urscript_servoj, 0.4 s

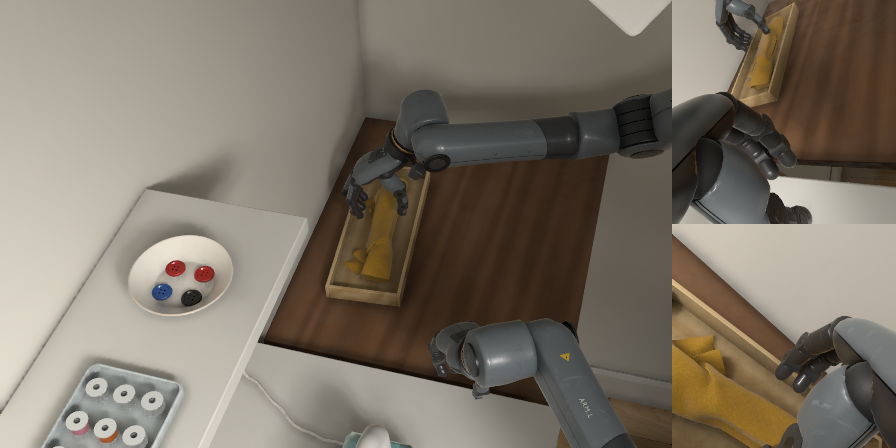R joints 32 24 -26 77 24 -69 23, 674 -199 68, -12 -1 -99, 99 9 -12, 59, tips 16 9 123, 27 85 125, 6 85 125, -16 84 121. L joints 10 68 -36 135 53 -51 7, 437 150 120, 0 0 -100, -62 79 0, 34, tips 17 -21 124, 26 -72 125, 6 -72 124, -15 -72 121. Torso joints 711. Base. Camera 289 951 1275, 27 -65 -71, -95 -31 -8
servoj([0.5667, 0.4163, -0.4507, 1.3518, 0.4162, -1.2061, 0.4052]) # right
rq_move(99) # right
set_thumb([0.016, 0.009, 0.123]) # right
set_index([0.027, 0.085, 0.125]) # right
set_middle([0.006, 0.085, 0.125]) # right
set_ring([-0.016, 0.084, 0.121]) # right
servoj([0.1658, 1.1868, -0.6286, 2.3599, 0.9220, -0.8976, 0.1174]) # left
rq_move(164) # left
set_thumb([0.017, -0.021, 0.124]) # left
set_index([0.026, -0.072, 0.125]) # left
set_middle([0.006, -0.072, 0.124]) # left
set_ring([-0.015, -0.072, 0.121]) # left
set_torso([0.711])
set_base([0.000, 0.000, 0.0000])

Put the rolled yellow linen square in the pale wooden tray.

servoj([0.4340, 0.4876, -0.4097, 1.7146, 0.3734, -1.3891, 0.5045]) # right
rq_move(98) # right
set_thumb([0.017, 0.009, 0.123]) # right
set_index([0.027, 0.084, 0.125]) # right
servoj([0.1650, 1.1876, -0.6280, 2.3623, 0.9205, -0.8982, 0.1192]) # left
set_thumb([0.017, -0.022, 0.124]) # left
set_index([0.026, -0.073, 0.125]) # left
set_middle([0.006, -0.073, 0.125]) # left
set_base([0.000, 0.000, 0.0003])
